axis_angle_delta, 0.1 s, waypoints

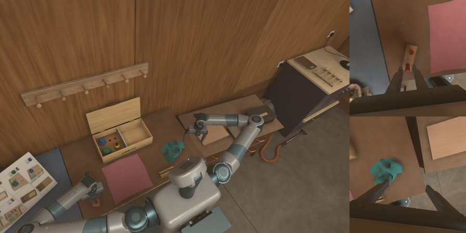R 440 -404 161, 0 0 -100, -45 -89 0, 128. L 391 365 79, 0 0 -100, 0 -100 0, 34. Base. Camera -151 355 1537, 47 -42 -77, -51 -85 14

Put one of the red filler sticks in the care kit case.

right position: 0.0 0.0 0.0; rotation: 1.00 -0.06 0.02 0.1
left position: 0.0 0.0 -1.4; rotation: -0.81 -0.42 0.41 0.3
base: 0.0 0.0 0.0
